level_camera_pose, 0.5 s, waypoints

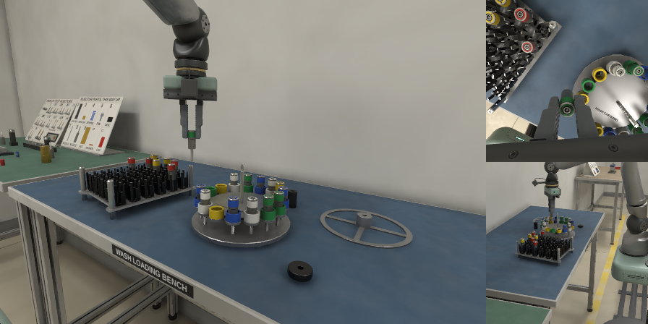R -114 58 575, 0 100 0, 100 0 7, 18. Camera 243, 1 21 98, 100 -3 0
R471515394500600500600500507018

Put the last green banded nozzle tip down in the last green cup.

R483526388500600500600500507000
